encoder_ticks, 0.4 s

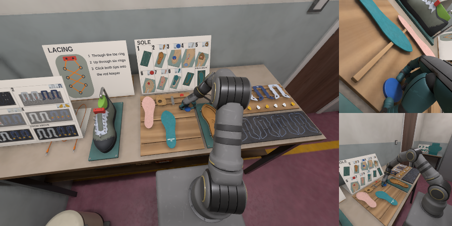R joints 11 44 -4 87 -137 -68 52, 496 -7 6, 0 0 -100, -1 100 0, 20, tips 14 16 91, 14 61 91, 5 37 62. Torso joints 504. Base. Camera 13 150 647, 59 -7 -80, -12 -99 0
2172,2549,1998,3033,485,1279,2635,20,14,16,91,14,61,91,5,37,62,504,0,0,2048

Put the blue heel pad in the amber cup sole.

2173,2521,1992,3045,479,1263,2644,17,14,18,90,14,58,91,5,37,59,503,0,0,2048
